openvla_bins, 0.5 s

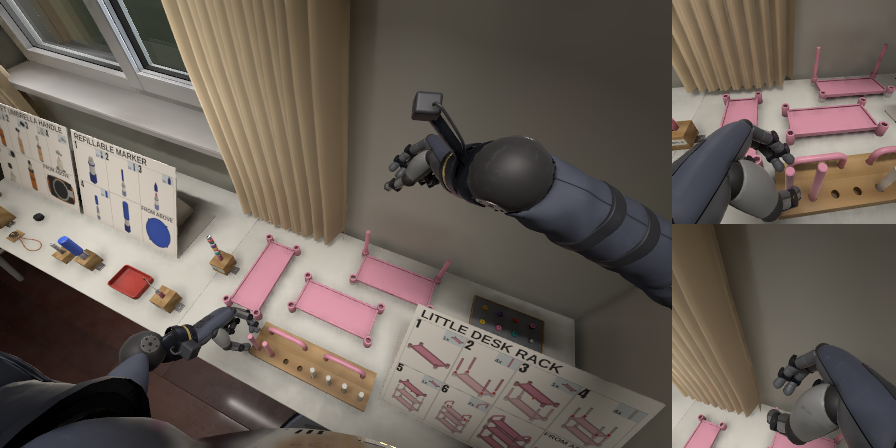R 99 -78 506, -53 28 80, 42 -73 54, 24, tips 15 27 124, 24 66 126, 7 66 125, -10 40 66, -22 39 60. L -204 266 713, 56 60 58, -24 78 -58, 24, tips 15 -27 124, 24 -67 126, 6 -66 125, -10 -40 66, -21 -39 60. Base. Camera 846, 0 -60 -80

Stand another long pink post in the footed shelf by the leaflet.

128 128 128 128 128 128 63 128 128 128 128 128 128 128 128 128 128 128 128 128 128 128 128 128 128 128 128 128 16 128 123 128 128 135 128 128 135 128 128 128 128 128 128 128 128 128 128
